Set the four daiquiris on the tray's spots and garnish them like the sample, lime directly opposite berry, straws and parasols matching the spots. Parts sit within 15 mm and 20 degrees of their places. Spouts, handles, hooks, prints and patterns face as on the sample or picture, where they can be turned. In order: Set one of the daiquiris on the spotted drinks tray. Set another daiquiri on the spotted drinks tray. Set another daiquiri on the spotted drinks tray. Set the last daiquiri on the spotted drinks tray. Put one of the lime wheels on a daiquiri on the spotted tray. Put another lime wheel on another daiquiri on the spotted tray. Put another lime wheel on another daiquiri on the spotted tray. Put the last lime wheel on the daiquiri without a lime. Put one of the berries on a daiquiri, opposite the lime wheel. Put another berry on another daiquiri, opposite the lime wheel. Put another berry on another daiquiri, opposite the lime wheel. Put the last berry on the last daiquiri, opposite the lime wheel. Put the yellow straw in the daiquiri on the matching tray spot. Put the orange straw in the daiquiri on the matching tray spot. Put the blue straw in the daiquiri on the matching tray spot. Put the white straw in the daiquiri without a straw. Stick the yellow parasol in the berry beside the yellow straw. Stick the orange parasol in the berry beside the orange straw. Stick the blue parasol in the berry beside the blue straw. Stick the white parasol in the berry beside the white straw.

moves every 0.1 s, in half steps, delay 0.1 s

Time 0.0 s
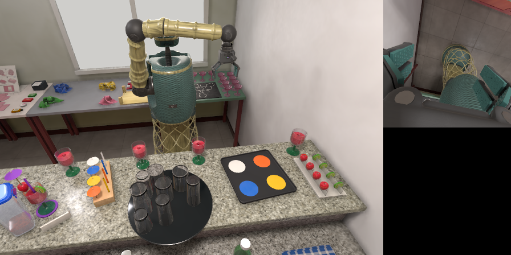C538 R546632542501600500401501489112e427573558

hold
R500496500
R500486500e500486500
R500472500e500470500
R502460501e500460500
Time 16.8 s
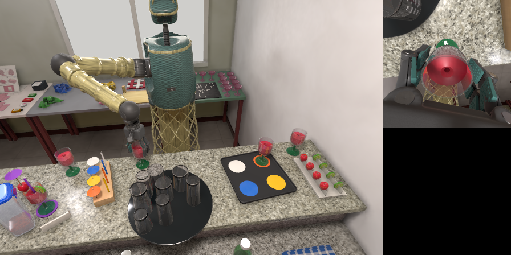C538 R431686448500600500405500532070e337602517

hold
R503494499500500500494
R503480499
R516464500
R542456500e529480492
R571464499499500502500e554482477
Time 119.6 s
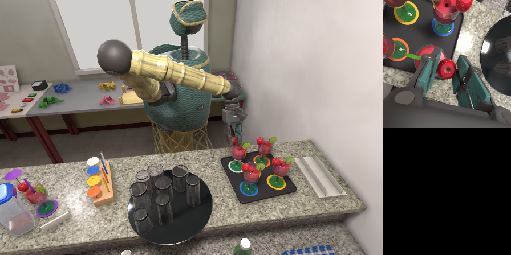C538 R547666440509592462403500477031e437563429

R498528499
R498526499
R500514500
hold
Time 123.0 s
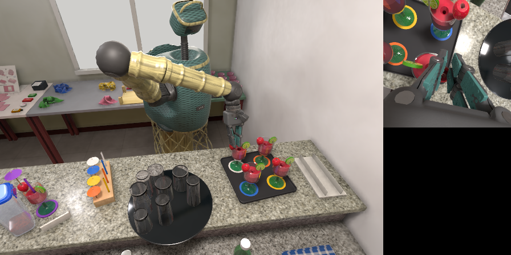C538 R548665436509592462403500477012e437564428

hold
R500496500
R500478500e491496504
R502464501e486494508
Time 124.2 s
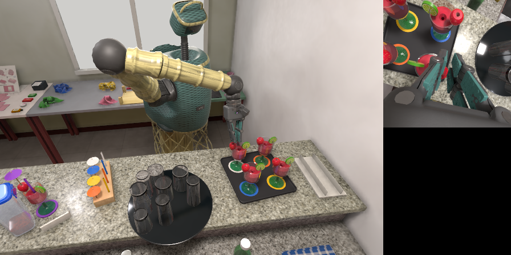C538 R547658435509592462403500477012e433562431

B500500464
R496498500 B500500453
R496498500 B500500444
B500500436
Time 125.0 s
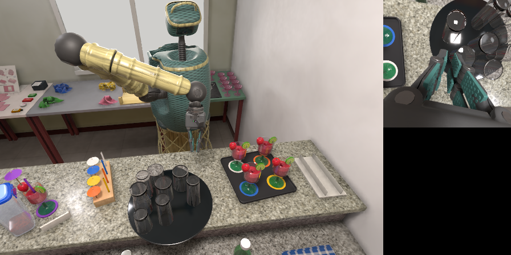C538 R497658422496592462401500511012e392563453

B500500427
B500500432
B500500437
B500500446
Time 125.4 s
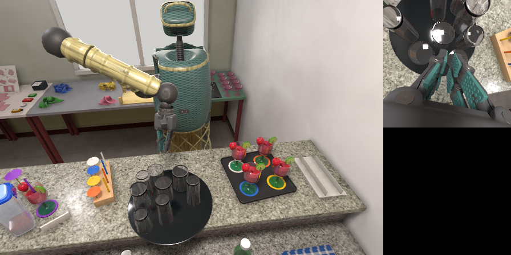C538 R464658422488592463405500532012e367563476

B500500456
B500500467
R506500499 B500500478
B500500490
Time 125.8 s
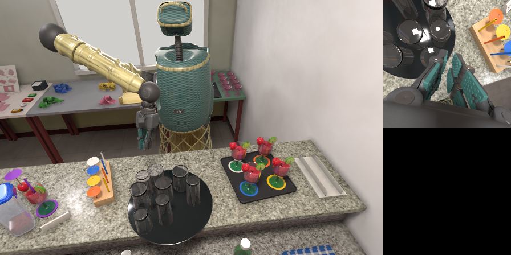C538 R446658425483592465410500544012e355563493

R506500499
hold
hold
hold
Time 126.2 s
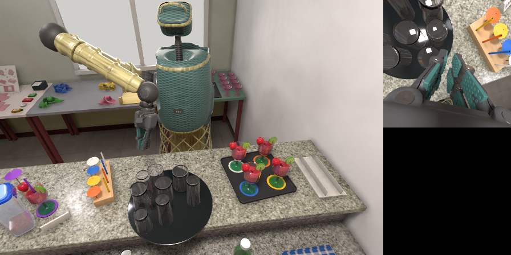C538 R445658426483592465410500544012e354562495

hold
R495488497500498500515
R487480490500496500500
R467486477503490499500
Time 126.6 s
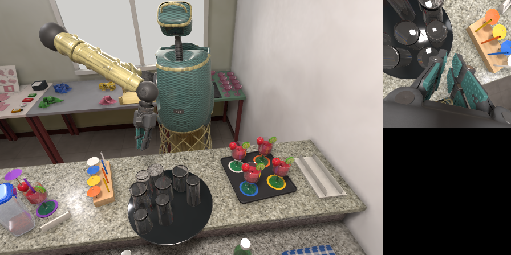C538 R444656425483592465410500543020e354562495

R448498463504482500500e446540511
R432512451506478499500e433556510
R423526446504476498500e432562512
R424530444504474498500e436562512
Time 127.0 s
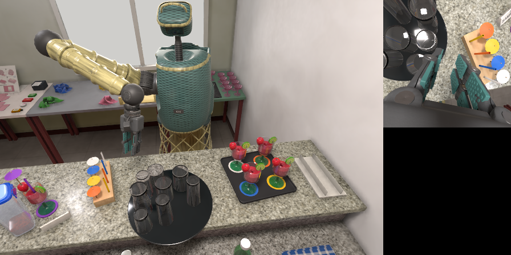C538 R432657416489593466405499531027e343570498

R426530448506474499500e444560510
R426528448504474500500e450558509
R427530446503474499500e457554509
R432532451503476499500e466548505
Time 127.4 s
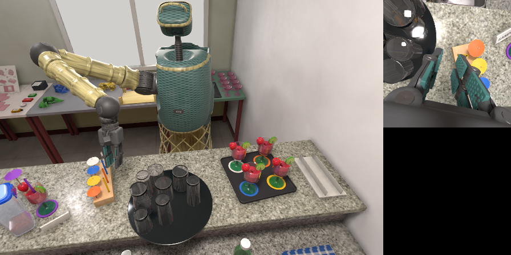C538 R415664405496595469401500511027e330583501

R442530460503480499500e472542504
R463526473502488501500
R481522486500494500500
R496512495
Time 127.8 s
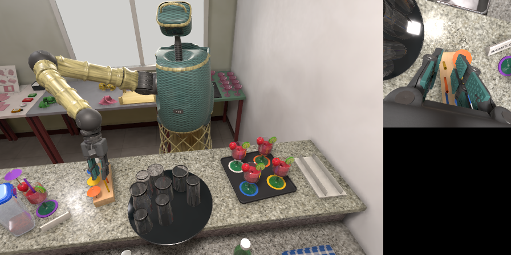C538 R403670397501596471400500498027e324593501

hold
hold
hold
R501510498
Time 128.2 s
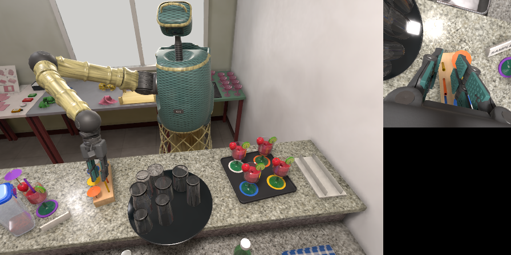C538 R403671397501595470400501498027e324594501

R504520498
R503532499
R502536501e499514490
R502534501e499514490
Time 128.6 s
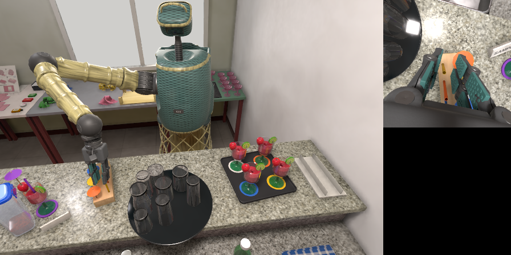C538 R403677396501595470400500498027e324594500

R502524501e500510493
R502512501
hold
hold
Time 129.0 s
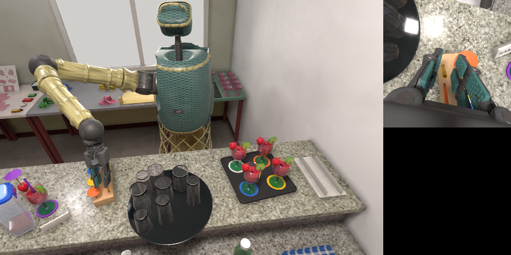C538 R403681396501595470400500498027e324597499

hold
hold
R502500501500500500480
hold
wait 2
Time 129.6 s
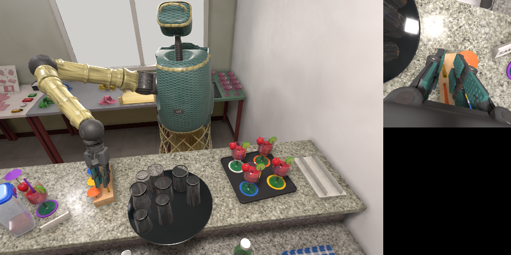C538 R403681396501595470400501498009e324597499

Re498510496
R503498499e489528495
Re484540495
R500500500e482546496
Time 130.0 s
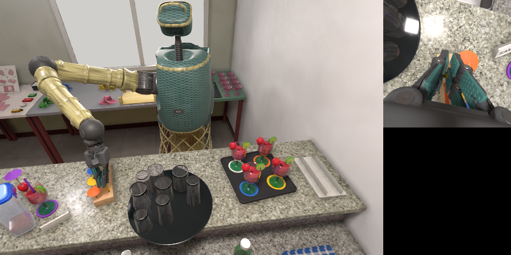C538 R404681396501595470400500498007e322599498

Re484544495
Re487542494
Re488542493
Re487544494
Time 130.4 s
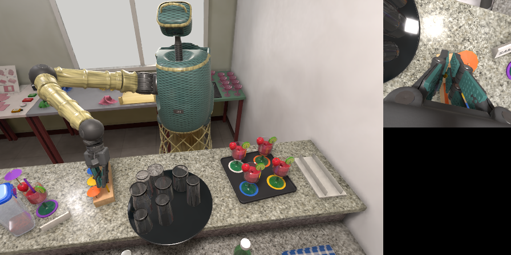C538 R403681396501595470400500498007e319609497

Re489542495
Re491540495
Re491540495
Re491542495
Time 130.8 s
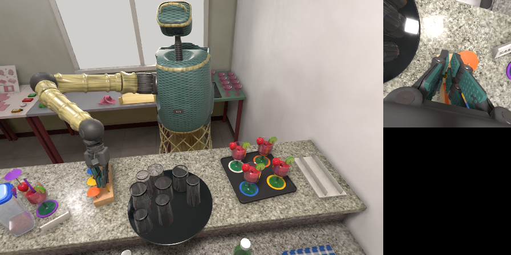C538 R403681396501595470400500498007e316618496

Re494538494
Re497534493
Re497536493
Re497538493
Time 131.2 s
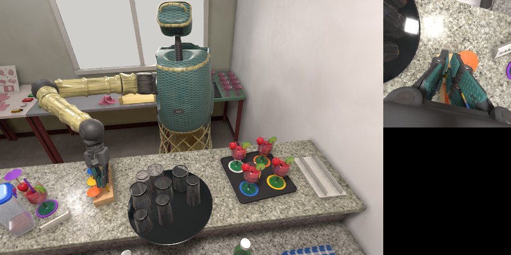C538 R403681396501595470400500498007e315626495

R503496499e497536493
R503482499e501516494
R502466501e500496500
R502448501
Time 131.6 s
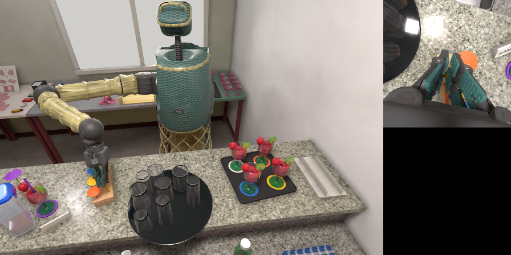C538 R403680396501596470400501498007e314633494

R504432500
R513414501e512466491
R527402502502498501500e520460482
R547408503502496501500e529456471
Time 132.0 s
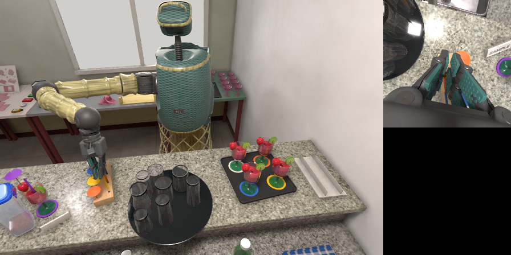C538 R404665396501595470400501498007e316627493

R567418506499494502500e537456462
R585432507499490502500e543456456
R594442508500488500500e548458452
R598446508500488500500e554460451
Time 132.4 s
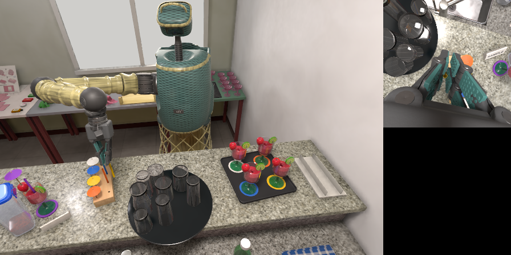C538 R418647397502595470400500493007e323617485

R598450508500490500500e555462452
R600454510500490500500e560462452
R601458511500488500500e562464453
R604464510500488500500e566466454
